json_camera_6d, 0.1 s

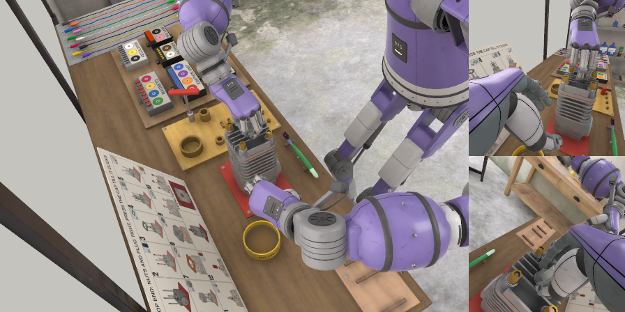R 34 -67 884, 14 61 78, 64 54 -54, 19, tips 15 29 124, 24 63 125, 6 63 125, -10 40 66. L 89 70 782, 24 -3 97, 92 34 -21, 49, tips 15 -15 124, 24 -78 126, 6 -79 125, -10 -41 66. Base. Camera 891, -11 -59 -80
{"right": {"position": [0.034, -0.067, 0.884], "rotation": [0.751, -0.580, 0.316, 0.644, 0.539, -0.543], "gripper": 0.019, "thumb": [0.015, 0.029, 0.124], "index": [0.024, 0.063, 0.125], "middle": [0.006, 0.063, 0.125], "ring": [-0.010, 0.040, 0.066]}, "left": {"position": [0.089, 0.070, 0.782], "rotation": [0.325, -0.939, -0.111, 0.916, 0.342, -0.210], "gripper": 0.049, "thumb": [0.015, -0.015, 0.124], "index": [0.024, -0.078, 0.126], "middle": [0.006, -0.079, 0.125], "ring": [-0.010, -0.041, 0.066]}, "base": [0.000, 0.000, 0.000]}

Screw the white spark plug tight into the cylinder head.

{"right": {"position": [0.034, -0.066, 0.883], "rotation": [0.736, -0.593, 0.327, 0.661, 0.526, -0.535], "gripper": 0.017, "thumb": [0.015, 0.027, 0.124], "index": [0.024, 0.058, 0.125], "middle": [0.006, 0.061, 0.125], "ring": [-0.010, 0.040, 0.066]}, "left": {"position": [0.089, 0.070, 0.782], "rotation": [0.325, -0.939, -0.111, 0.916, 0.342, -0.210], "gripper": 0.049, "thumb": [0.015, -0.014, 0.124], "index": [0.024, -0.078, 0.126], "middle": [0.006, -0.079, 0.126], "ring": [-0.010, -0.041, 0.065]}, "base": [0.000, 0.000, 0.000]}
